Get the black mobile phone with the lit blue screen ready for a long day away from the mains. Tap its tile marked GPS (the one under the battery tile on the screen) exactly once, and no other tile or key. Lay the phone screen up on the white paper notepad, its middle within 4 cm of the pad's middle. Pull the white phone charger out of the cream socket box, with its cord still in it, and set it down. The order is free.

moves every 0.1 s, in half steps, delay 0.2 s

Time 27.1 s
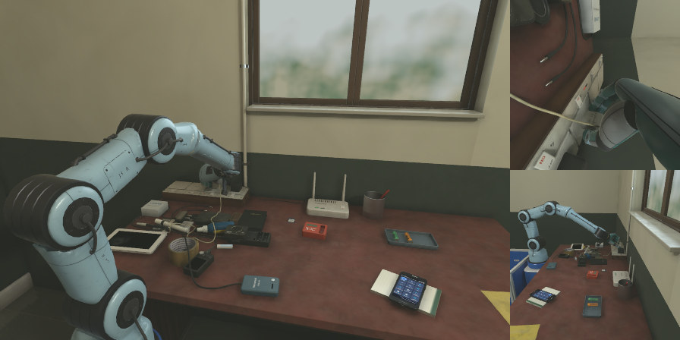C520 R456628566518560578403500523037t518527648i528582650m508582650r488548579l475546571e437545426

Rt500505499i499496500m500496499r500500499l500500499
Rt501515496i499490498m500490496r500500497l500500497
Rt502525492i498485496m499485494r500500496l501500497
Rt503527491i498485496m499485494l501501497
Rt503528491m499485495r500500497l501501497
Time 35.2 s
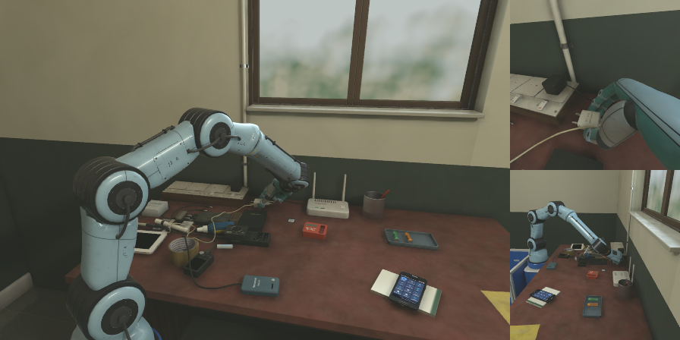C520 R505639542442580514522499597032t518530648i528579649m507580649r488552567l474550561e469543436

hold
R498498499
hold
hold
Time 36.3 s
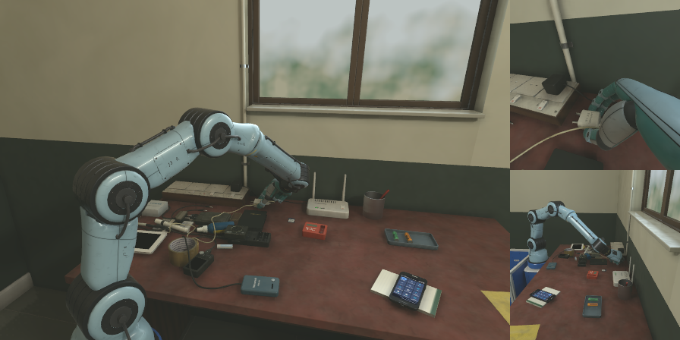C520 R505639542442580514523499597036t518530647i528583649m507583649r488550570l474548564e469543436

Rt500497500i500502500m500503500r500500502
Rm500499500r500500502
Ri500499500r500500502
Rm500499500r500500502l501500500
Rr500500502
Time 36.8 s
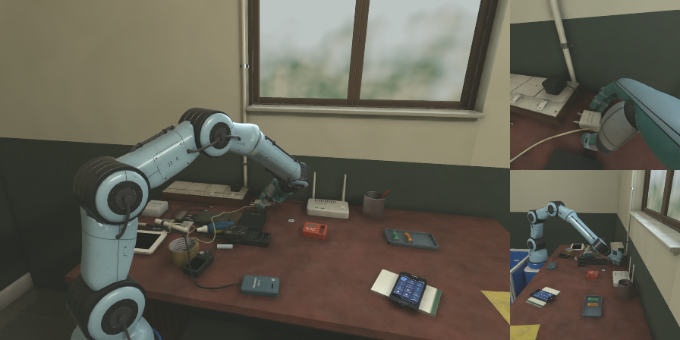C520 R505639542442580514523499597053t518520648i528591649m507591649r488549575l474546571e469543436

Rr500499502
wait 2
R514482496t500497500i500503500m500503500
R527464493t500494500i500507500m500507500
R538446490t500492500i500508500m500508500
R541436484i500506500
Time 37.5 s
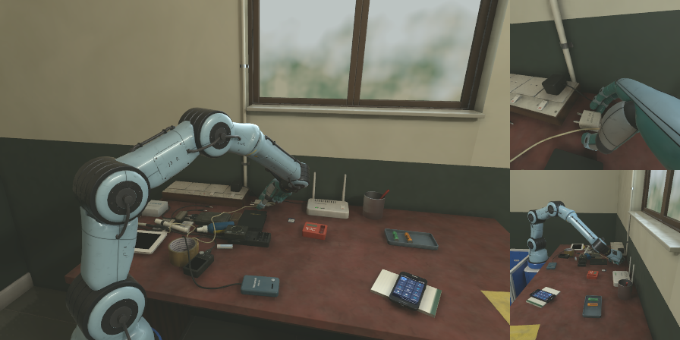C520 R505639542442580514522500597054t518520648i528591649m507591649r488548578l475546571e469543435

R536424474
R526414462
R512410451
R503412446
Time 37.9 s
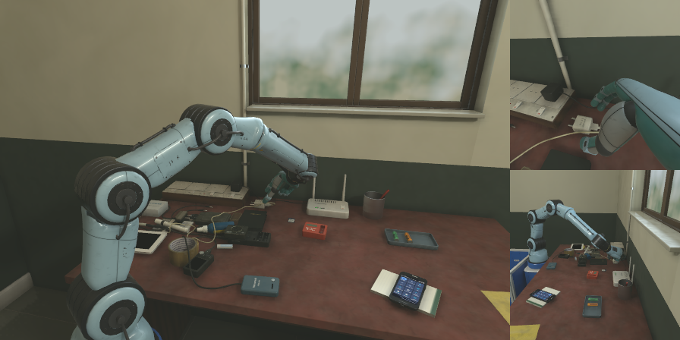C520 R512629540442580514523499597069t518512648i528599649m507599649r488548578l475546571e470540433

R496426454
R498444464
R499468478
hold
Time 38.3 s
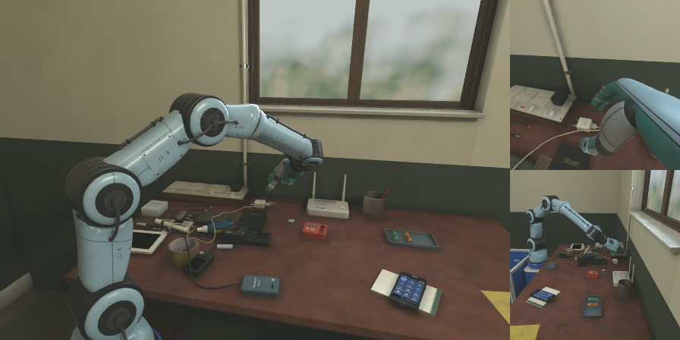C520 R513614532442580514523499597069t518512648i528599649m507599649r488548578l475546571e466533426

hold
hold
hold
hold
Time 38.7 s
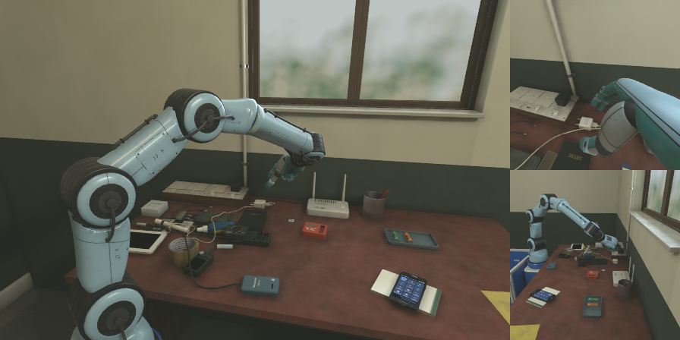C520 R513610529442580514523499597069t518512648i528599649m507599649r488548578l475546571e465531424

hold
hold
hold
hold
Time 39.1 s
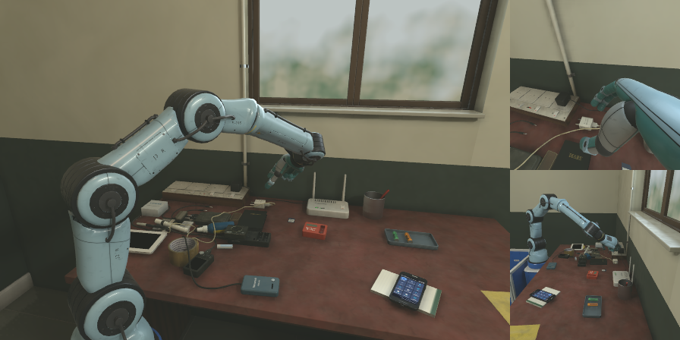C520 R513610529442580514523499597069t518512648i528599649m507599649r488548578l475546571e465531424

hold
hold
hold
hold
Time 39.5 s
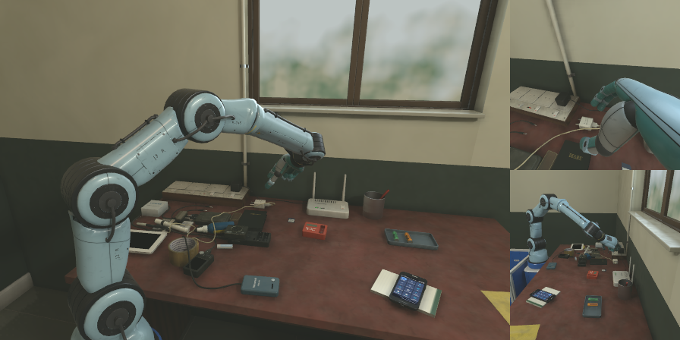C520 R513610529442580514523499597069t518512648i528599649m507599649r488548578l475546571e465531424

done
